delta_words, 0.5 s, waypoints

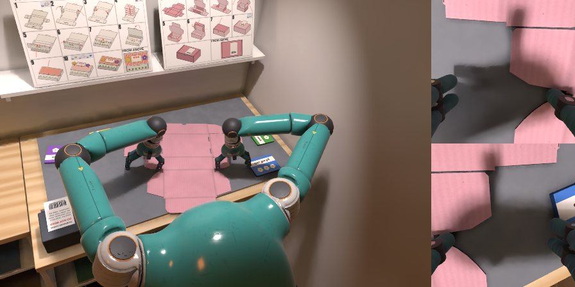R 198 987 903, 18 98 12, 97 -19 13, 103, tips 0 -63 145, 12 58 147, -12 57 146. L -158 986 857, -21 98 6, 97 20 13, 97, tips 0 57 146, 12 -58 147, -12 -58 147. Base. Camera 1024, 9 69 72, 99 -13 0

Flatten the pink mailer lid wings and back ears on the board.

R right 10 down 2 near 22 tipnear 2 ccw 9 tipright 1 close 2t500502501i500500500m500500500 L right 24 down 2 near 81 tipnear 3 ccw 10 open 10t500510498i500500499m500500500 B500500500
